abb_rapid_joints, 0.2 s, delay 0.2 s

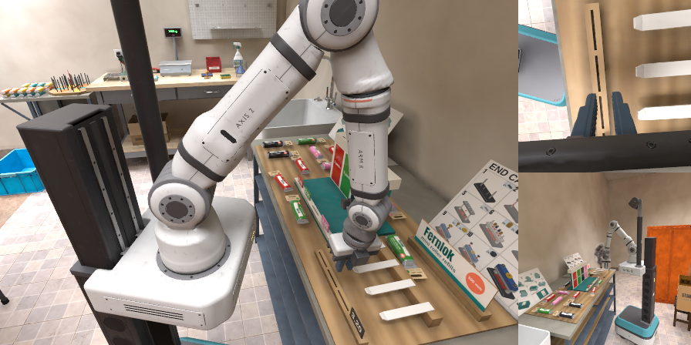R joints -10 34 133 40 19 41, 413 106 914, -7 20 -98, 94 35 0, 18. Torso joints 606. Base. Camera 289 -429 1491, -15 85 -51, 98 18 -1
MoveAbsJ [-9.5,34.3,133.2,39.7,18.7,40.5], vmax, fine, tool0;
g_MoveTo 17.9;
Set_torso [606.0];
Set_base [0.0,0.0,0.0];

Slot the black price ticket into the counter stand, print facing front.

MoveAbsJ [4.4,36.0,129.4,29.2,22.0,37.1], vmax, fine, tool0;
Set_base [-0.1,0.0,0.0];
